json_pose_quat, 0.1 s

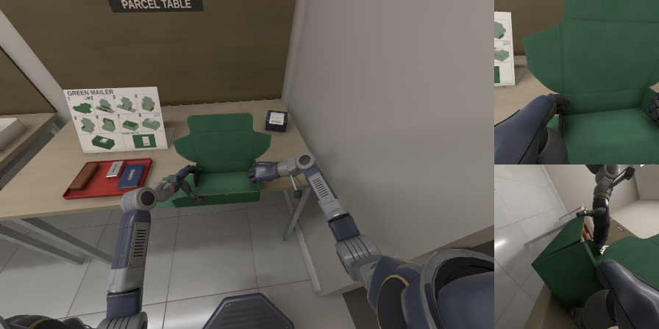R 573 -98 843, 42 29 -86, -7 96 28, 5, tips 11 35 123, 20 55 122, 4 56 123, -12 57 121, -27 61 110. L 541 128 890, 15 -62 -77, -99 -11 -10, 96, tips 15 24 115, 21 -118 117, 4 -118 118, -13 -119 114, -29 -115 94. Base. Head -6 47. Camera 112 -8 1447, 68 -8 -73, -11 -99 0
{"right": {"position": [0.573, -0.098, 0.843], "rotation": [0.220, -0.004, 0.964, 0.149], "gripper": 0.005, "thumb": [0.011, 0.035, 0.123], "index": [0.020, 0.055, 0.122], "middle": [0.004, 0.056, 0.123], "ring": [-0.012, 0.057, 0.121], "little": [-0.027, 0.061, 0.110]}, "left": {"position": [0.541, 0.128, 0.890], "rotation": [0.189, 0.689, -0.640, 0.283], "gripper": 0.096, "thumb": [0.015, 0.024, 0.115], "index": [0.021, -0.118, 0.117], "middle": [0.004, -0.118, 0.118], "ring": [-0.013, -0.119, 0.114], "little": [-0.029, -0.115, 0.094]}, "base": [0.000, 0.000, 0.000], "head": [-0.112, 0.821]}

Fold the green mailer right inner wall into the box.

{"right": {"position": [0.570, -0.097, 0.849], "rotation": [0.228, -0.018, 0.961, 0.154], "gripper": 0.000, "thumb": [0.020, 0.071, 0.105], "index": [0.020, 0.043, 0.117], "middle": [0.004, 0.051, 0.121], "ring": [-0.012, 0.056, 0.120], "little": [-0.027, 0.059, 0.109]}, "left": {"position": [0.541, 0.126, 0.888], "rotation": [0.197, 0.688, -0.639, 0.281], "thumb": [0.015, 0.024, 0.116], "middle": [-0.015, -0.125, 0.113], "ring": [0.005, -0.104, 0.117], "little": [-0.028, -0.116, 0.093]}, "base": [0.000, 0.000, -0.001]}
